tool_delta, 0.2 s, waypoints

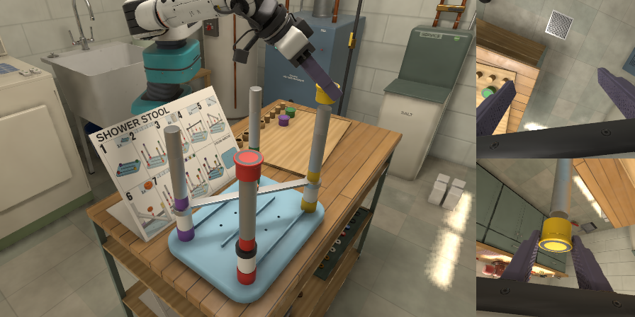R 195 242 638, 70 71 10, -14 0 99, 48. L 147 278 1573, 0 100 0, 14 0 99, 128. Base. Camera 618, 0 55 83, 100 0 0

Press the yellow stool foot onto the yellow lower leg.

R511501512501500501490 L501500500 B500500500
